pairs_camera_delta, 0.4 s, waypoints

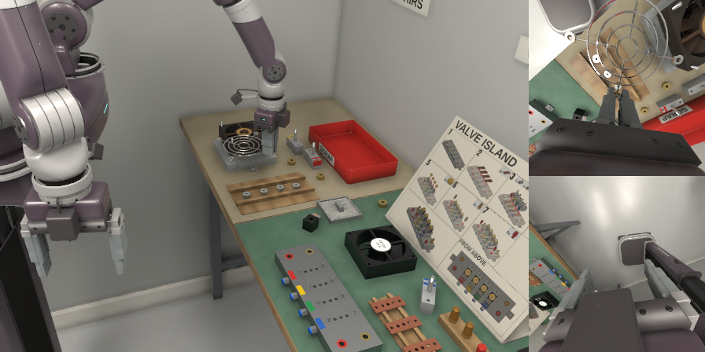R -252 122 717, -2 84 55, -100 2 -7, 94. L 14 -70 1331, -2 83 56, 42 -50 76, 12. Base. Camera 799, 2 -84 -55

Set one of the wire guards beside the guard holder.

R: position x=+0 y=+1 z=+0 | L: position x=+1 y=+88 z=-26 rotation rx=-0.3 ry=-0.2 rz=-0.5 grip=-12 | base forward=+0 left=+0 turn_left=+0.0
